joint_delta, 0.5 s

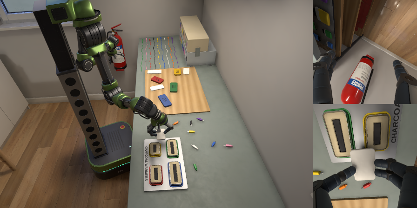R joints 72 8 109 31 -90 135, 278 -638 926, 1 0 -100, -94 33 -1, 37, tips 0 -27 129, 12 27 131, -12 27 131. L joints 33 -23 128 -28 -111 -35, 282 427 865, 33 34 -88, -94 6 -33, 126, tips 0 75 145, 12 -74 147, -12 -74 147. Torso joints 651. Base. Camera 21 -1331 1813, 25 70 -67, 92 -38 -6

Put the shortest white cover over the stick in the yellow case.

R554514440519516434485t500519489i500485494m500484493 B500500500
